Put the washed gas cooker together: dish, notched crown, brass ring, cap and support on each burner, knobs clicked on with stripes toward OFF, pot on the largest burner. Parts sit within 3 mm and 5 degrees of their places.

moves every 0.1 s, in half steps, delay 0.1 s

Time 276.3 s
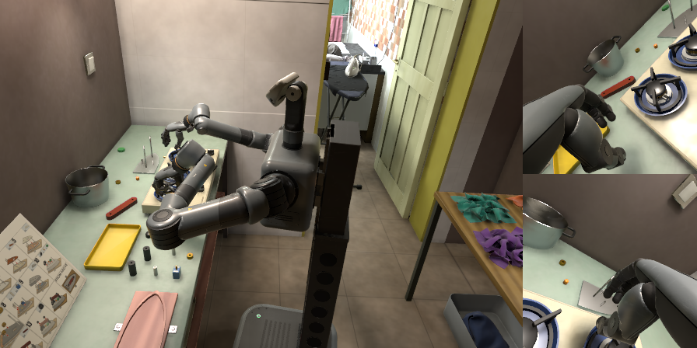C530 R403694643478597506406478525032t517523623i526571624m506573624r485576621e518689649 L421695551500600500597500475043t517483623i526424625m506424625r487460567e443662454

R419504431502476513500 L492500485
R419506431501476514500 L495500496498500499500
R419506431500476513500
R421506433500476513500
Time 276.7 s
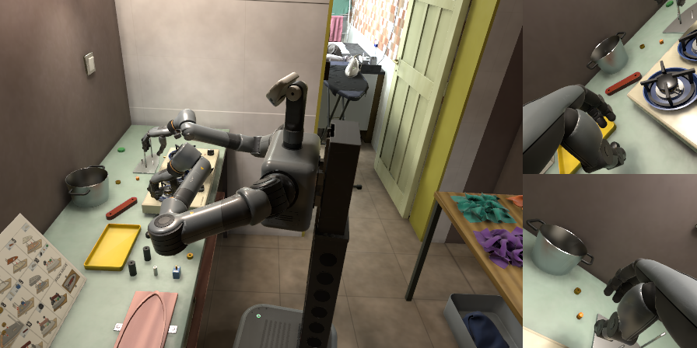C530 R385694628469595503405469508040t517519624i526575624m506575625r485576621e505690643 L418696547500600500597500475043t517483623i526424625m506424625r487460567e445661450

R421506433500476513500
R419508431500476513500
R419508431498476512500
R421508433497476513500
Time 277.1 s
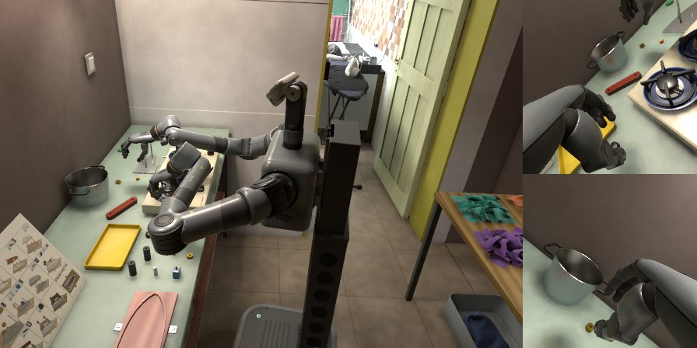C530 R367695613461592497408461491040t517519624i526575624m506575625r485576621e491689635 L418695547500600500597500475043t517483623i526424625m506424625r487460567e445661450

R428508439498478512500
R439510448498482509500
R456510462498488509500
R473512477498492506500
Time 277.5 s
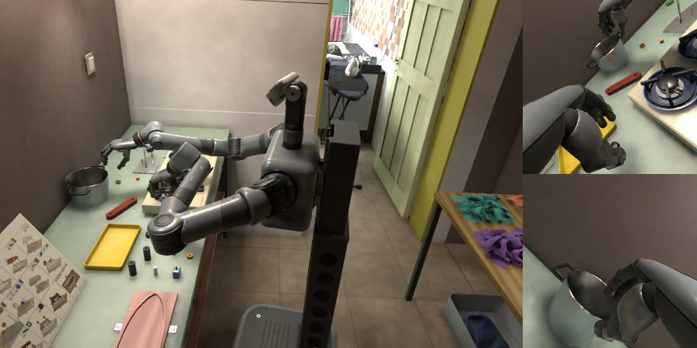C530 R352697600456589489414455477040t517519624i526575624m506575625r485576621e479685626 L418696547500600500597499475043t517483623i526424625m506424625r487460567e445661450

R488508490
hold
hold
hold
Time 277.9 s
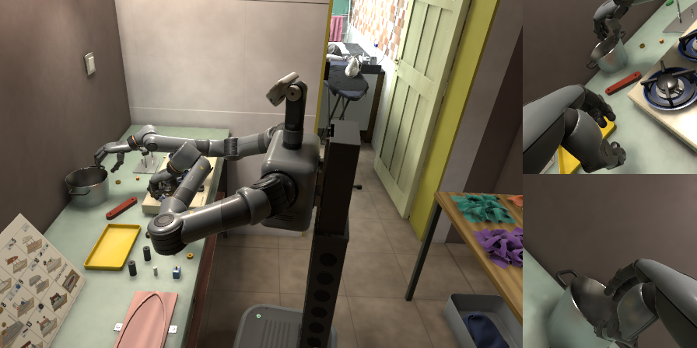C530 R348698596454588486416452474040t517519624i526575624m506575625r485576621e476683623 L418696547500600500597499475043t517483623i526424625m506424625r487460567e445661450

R498512499
R497522495
R498526496500502500500
R498528499
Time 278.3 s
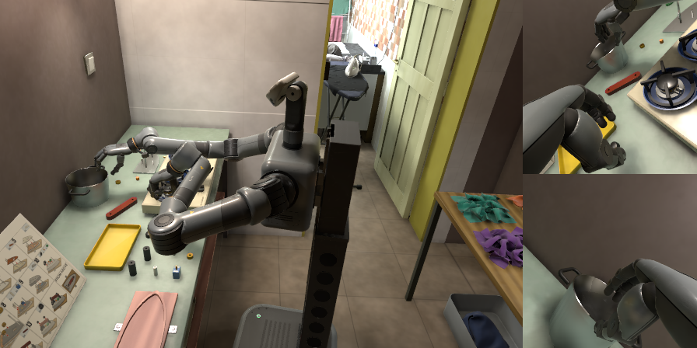C530 R347701596454588486416452474040t517519624i526575624m506575625r485576621e476684623 L418696547500600500597499475043t517483623i526424625m506424625r487460567e445661450

R500538500
R500546500
R500548500
R500542500
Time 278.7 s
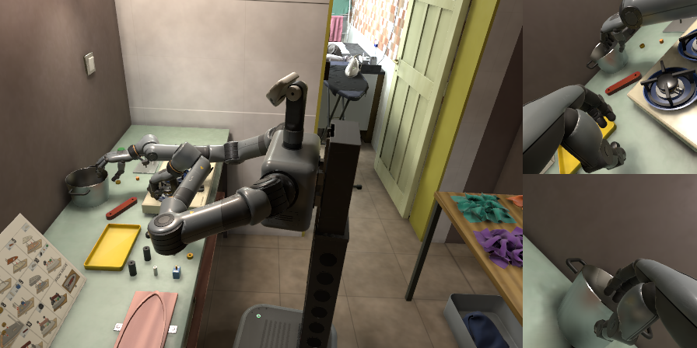C530 R347710596454588486416452475040t517519624i526575624m506575625r485576621e477687621 L418696547500600500597499475043t517483623i526424625m506424625r487460567e445661450

R500534500
R501522498
R500512500
hold
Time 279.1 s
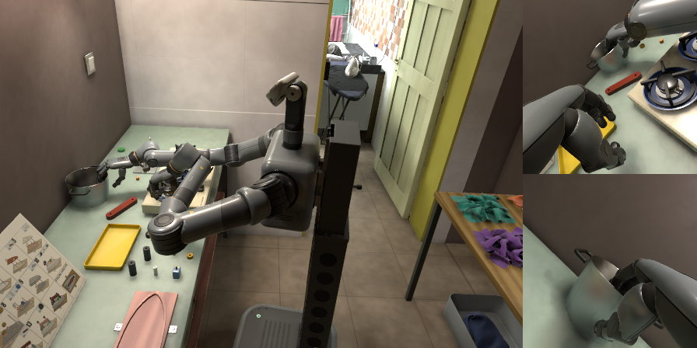C530 R347716595454588486416452475040t517519624i526575624m506575625r485576621e478689619 L418696547500600500597499475043t517483623i526424625m506424625r487460567e445661450

hold
Rt500504500i500498501m500497500r500497500
Rt500506500i500496501m500495500r500495500
Rm500495500r500495500
Rt500505500i499494500m500495500r500495500
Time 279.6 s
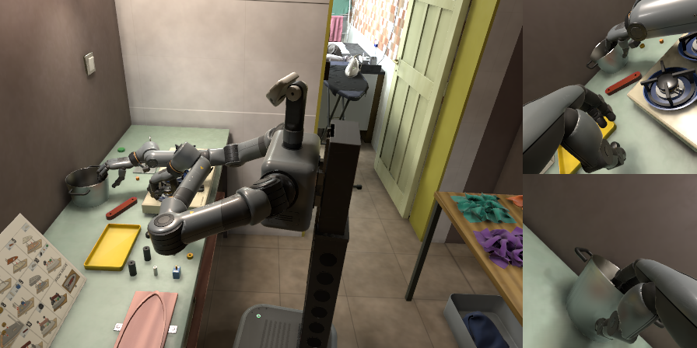C530 R347716596454588486416452475033t517523624i526573625m506571625r485572621e478689619 L418696547500600500597499475043t517483623i526424625m506424625r487460567e445661450

Rt500504500i499493500m500495500r500495500
Rt500504500i499493500m500495500r500495500
Rt500504500i499493500m500495500r500495500
Rt500504500i499493499m500495500r500495500
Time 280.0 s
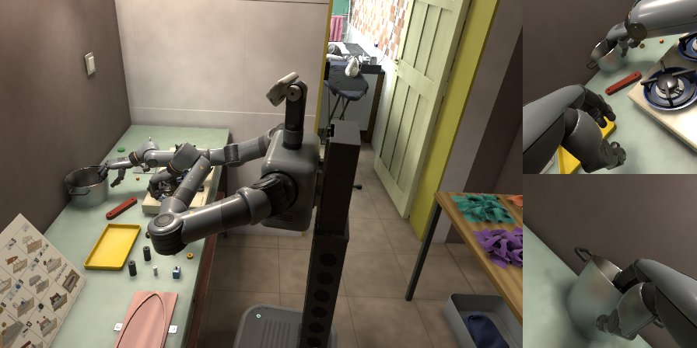C530 R347716596454588486416452475022t517527624i525565625m506565625r486566621e478689619 L418696547500600500597499475043t517483623i526424625m506424625r487460567e445661450

Rt500505500i499493499m500495500r500494500
Rt500505500i499494500m500495500r500494500
Rt500505500i500495500m500495500r501494500
Rt500505500i500495500m500495500r501494500
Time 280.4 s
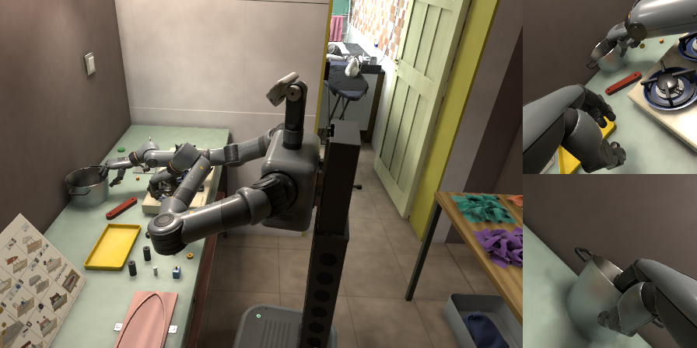C530 R347716596454588486416452475009t517533624i524558625m506560625r486560621e478689619 L418696547500600500597499475043t517483623i526424625m506424625r487460567e445661450

Rt500505500i500499500m500495500r500499499
Rt500505500m500495500
Rt500509497i499494498m500498499r500497499
Rt503527487i498481492m500493496r500495498
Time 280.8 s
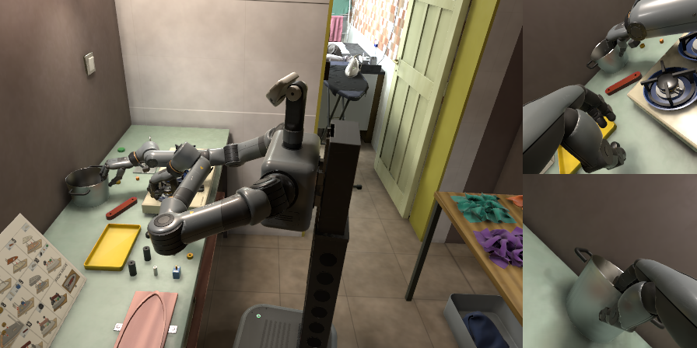C530 R347716596454588486416452475002t517537624i524557625m506554625r486559621e477689619 L418696547500600500597499475043t517483623i526424625m506424625r487460567e445661450

Rt507542473i498472485m500488492r501493497
Rt508546468i498470483m500486492r501491496
R503498500500500503500r501492497
Rt509544470m500486492
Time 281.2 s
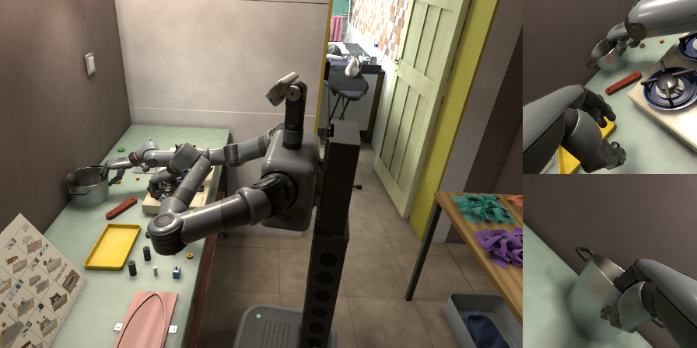C530 R347717596455588486416453475000t516540622i524554624m506553624r486557621e477689619 L418696547501600500597499475043t517483623i526424625m506424625r487460567e445661450

hold
Ri498470483
hold
hold
hold
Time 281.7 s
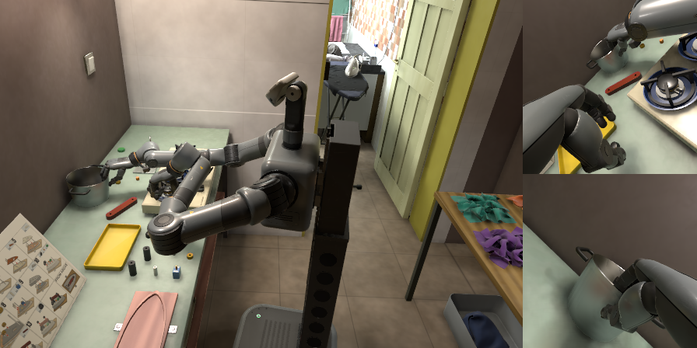C530 R347717596454588487416452475000t516540622i524553624m506553624r487557621e478689619 L418696547501600500597499475043t517483623i526424625m506424625r487460567e445661450

R501496498
R501494498
hold
L503498500
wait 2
R503478500
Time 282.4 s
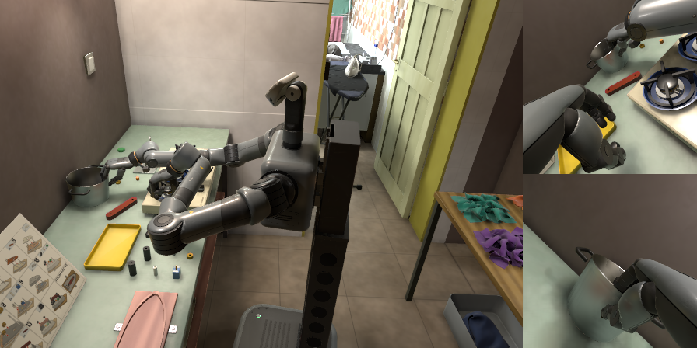C530 R347717596455588487416453475000t516540622i524553624m506553624r487557621e478689619 L418696547501600500597499475043t517483623i526424625m506424625r487460567e445661450

R503460500
R506436505
R518420513
R533410526499500504500
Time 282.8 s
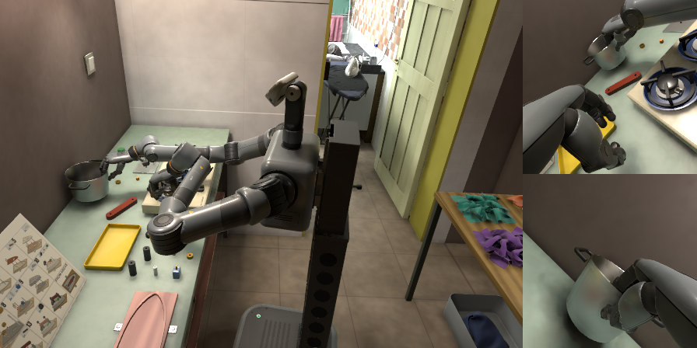C530 R348708596455588487416453475000t516540622i524553624m506553624r487557621e478688621 L418696547501600500597499475043t517483623i526424625m506424625r487460567e445661450

R550412537e536486557
R564426552
R571438558
R577454563500502503500
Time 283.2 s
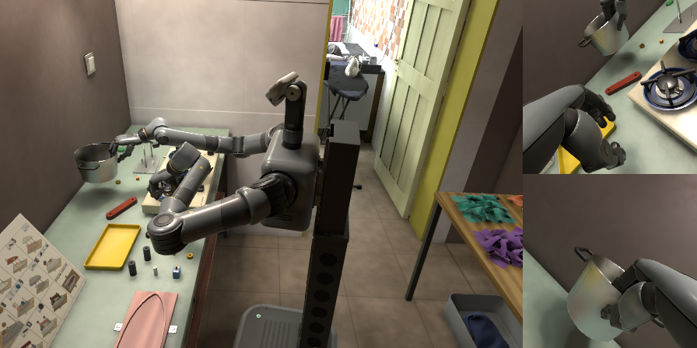C530 R359691605454588487416452475000t516540622i524553624m506553624r487557621e484685632 L418695547501600500597499475043t517483623i526424625m506424625r487460567e445661450

R580462566
R582474570
R583482569
R585490570
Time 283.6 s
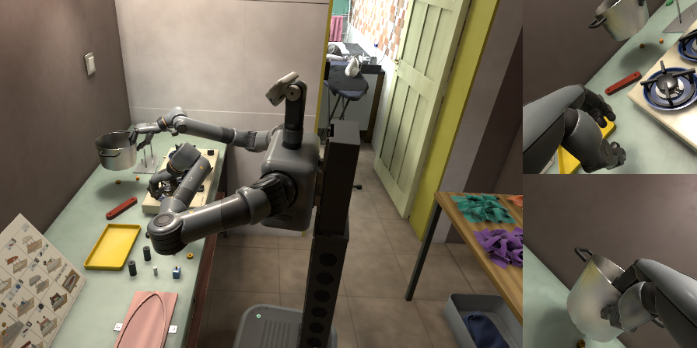C530 R376685620454588487416452476000t516540622i524553624m506553624r487557621e500684644 L418696547501600500597499475043t517483623i526424625m506424625r487460567e445661450

R584494571499502504500
R584496571
R585496570
R584496571
